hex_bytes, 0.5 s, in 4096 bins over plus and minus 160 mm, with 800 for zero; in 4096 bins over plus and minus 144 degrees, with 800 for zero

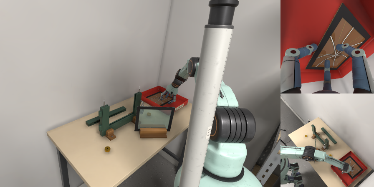R 279 659 1201, -25 94 23, -67 -34 66, 57, tips 0 -39 146, 31 18 147, -31 18 147. Base. Camera 1450, 5 46 88, 99 -11 0

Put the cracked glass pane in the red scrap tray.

80088269681180181EB088008BC8017BF7D78008417D7801800800800
